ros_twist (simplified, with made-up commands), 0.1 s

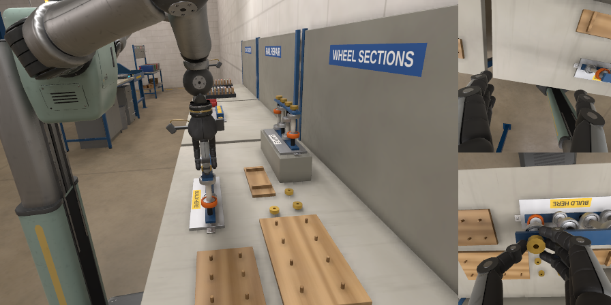R 384 -173 176, 1 -1 -100, 6 100 -1, 24, tips 0 -19 145, 23 16 146, 0 22 147, -23 14 145. L 425 330 301, 0 0 -100, 0 -100 0, 126, tips 0 76 145, 23 -74 147, 0 -74 147, -23 -74 147. Base. Camera 333 -915 488, 15 93 -35, 98 -17 -5

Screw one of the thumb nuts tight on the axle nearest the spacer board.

right_twist: {linear: {x: -0.004, y: -0.001, z: 0.003}, angular: {x: 0.03, y: 0.02, z: -2.07}}
right_gripper: {position: 0.009}
right_thumb: {thumb_x: 0.000, thumb_y: 0.000, thumb_z: 0.000}
right_index: {index_x: 0.000, index_y: 0.000, index_z: 0.000}
right_middle: {middle_x: 0.000, middle_y: -0.010, middle_z: -0.001}
right_ring: {ring_x: 0.000, ring_y: 0.000, ring_z: 0.000}
left_twist: {linear: {x: 0.000, y: 0.000, z: 0.000}, angular: {x: 0.00, y: 0.00, z: 0.00}}
left_gripper: {position: 0.126}
left_thumb: {thumb_x: 0.000, thumb_y: 0.000, thumb_z: 0.000}
left_index: {index_x: 0.000, index_y: 0.000, index_z: 0.000}
left_middle: {middle_x: 0.000, middle_y: 0.000, middle_z: 0.000}
left_ring: {ring_x: 0.000, ring_y: 0.000, ring_z: 0.000}
cmd_vel: {linear: {x: 0.000, y: 0.000}, angular: {z: 0.00}}
